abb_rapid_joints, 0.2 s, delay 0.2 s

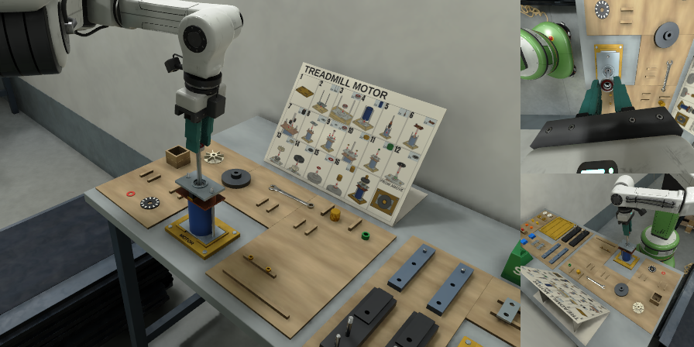R joints -59 83 96 131 -80 -97 7, 621 1 238, -2 12 -99, 98 18 0, 24. Torso joints 520. Base. Camera 112 -620 686, 63 56 -55, 68 -73 3
MoveAbsJ [-59.0,82.8,95.6,131.0,-80.0,-97.5,7.5], vmax, fine, tool0;
g_MoveTo 24.3;
Set_torso [519.6];
Set_base [0.0,0.0,0.0];

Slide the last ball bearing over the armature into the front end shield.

MoveAbsJ [-60.0,78.6,101.7,129.2,-72.8,-94.9,9.0], vmax, fine, tool0;
g_MoveTo 18.0;
Set_base [0.1,0.1,0.0];
